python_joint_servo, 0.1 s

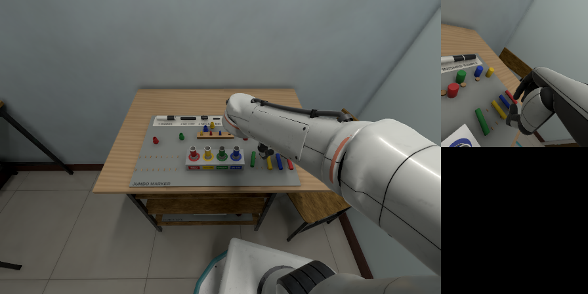R joints -36 -10 130 -70 81 88, 455 94 904, 6 -9 -99, 59 -80 10, 4, tips 24 48 154, 25 85 156, 9 62 105, -14 57 94, -30 55 85. Torso joints 374. Camera 14 176 1435, 61 16 -77, 26 -97 0
arm.servo_j([-0.636, -0.176, 2.264, -1.225, 1.421, 1.529])
arm.gripper.move(0.004)
arm.move_thumb(0.024, 0.048, 0.154)
arm.move_index(0.025, 0.085, 0.156)
arm.move_middle(0.009, 0.062, 0.105)
arm.move_ring(-0.014, 0.057, 0.094)
arm.move_little(-0.030, 0.055, 0.085)
torso.move(0.374)

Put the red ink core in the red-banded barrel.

arm.servo_j([-0.530, -0.194, 2.297, -1.139, 1.320, 1.621])
arm.gripper.move(0.005)
arm.move_index(0.025, 0.086, 0.156)
arm.move_middle(0.009, 0.062, 0.106)
arm.move_ring(-0.015, 0.057, 0.094)
